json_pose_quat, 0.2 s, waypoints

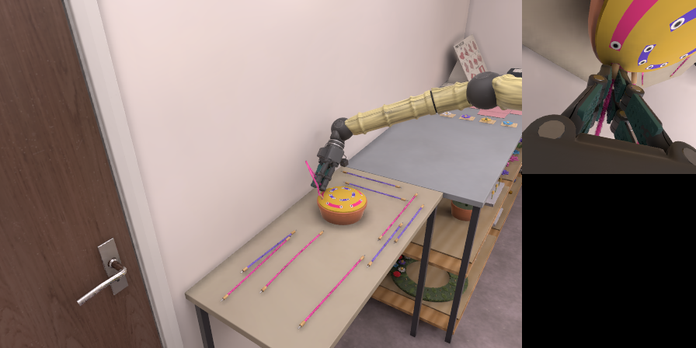R 928 -239 100, 1 73 -68, -75 46 47, 7. Base. Camera 282 865 847, 56 -68 -48, -79 -61 -8
{"arm": {"position": [0.928, -0.239, 0.100], "rotation": [0.171, -0.378, 0.836, 0.360], "gripper": 0.007}, "base": [0.000, 0.000, 0.000]}

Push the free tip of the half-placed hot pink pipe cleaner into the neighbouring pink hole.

{"arm": {"rotation": [0.166, -0.378, 0.837, 0.360], "gripper": 0.026}, "base": [0.000, 0.000, -0.001]}
